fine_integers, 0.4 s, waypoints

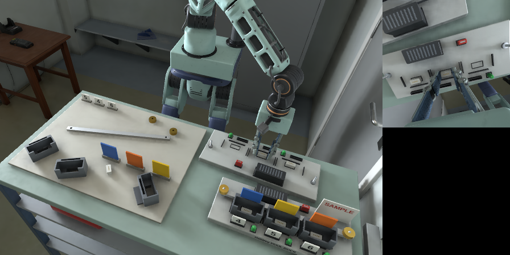R 409 348 927, 0 0 -100, -9 -100 0, 34. Base. Camera 1070 284 1616, -69 -20 -70, -32 95 5
40867,34793,92737,-31361,1354,36,3372,0,0,0

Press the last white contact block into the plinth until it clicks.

40890,34813,93508,-31358,1332,53,3889,-5,-8,-1
